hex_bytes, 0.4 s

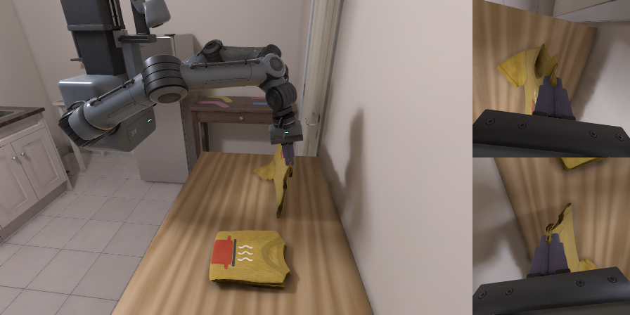R 164 385 693, 19 98 -2, -97 20 13, 5. L 214 384 1076, 20 98 -3, 97 -20 -13, 4. Base. Camera 624, -1 47 88, 100 2 0

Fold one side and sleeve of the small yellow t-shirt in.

80561663E9367F7801FFF7FE9E963E6DF809805FFF800800800
